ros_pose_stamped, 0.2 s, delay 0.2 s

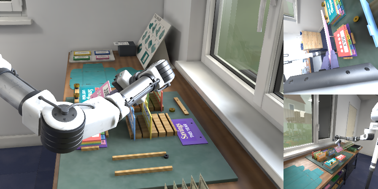R 616 109 186, -66 51 -56, 65 0 -76, 4. Base. Camera 540 -859 627, 17 90 -40, 98 -18 2
pose: {position: {x: 0.6156, y: 0.1092, z: 0.1856}, orientation: {x: -0.696, y: -0.543, z: 0.117, w: 0.454}}
gripper: {position: 0.0037}
base: {forward: 0.0000, left: 0.0000, turn_left: 0.000}

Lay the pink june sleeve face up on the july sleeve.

pose: {position: {x: 0.5745, y: 0.1126, z: 0.1527}, orientation: {x: -0.670, y: -0.469, z: 0.221, w: 0.532}}
gripper: {position: 0.0000}
